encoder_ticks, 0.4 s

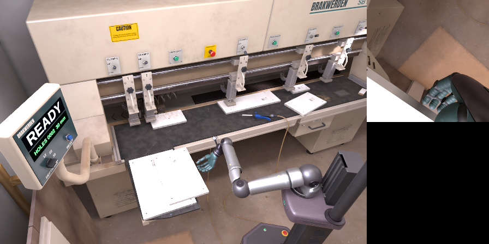R joints -13 106 -90 87 -33 -99 -102, 649 -182 45, 84 51 -19, -16 -10 -98, 32, tips 15 23 124, 21 70 125, 4 70 125, -12 71 121, -27 73 109. Torso joints 784. Base. Camera 550 912 1327, 14 -76 -64, -98 -18 0
1903,3256,1023,3034,1675,917,890,32,15,23,124,21,70,125,4,70,125,-12,71,121,-27,73,109,784,0,0,2048

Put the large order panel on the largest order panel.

1877,3232,895,2903,1478,952,1066,32,14,23,125,21,70,125,4,70,125,-12,72,121,-28,74,109,784,0,0,2048
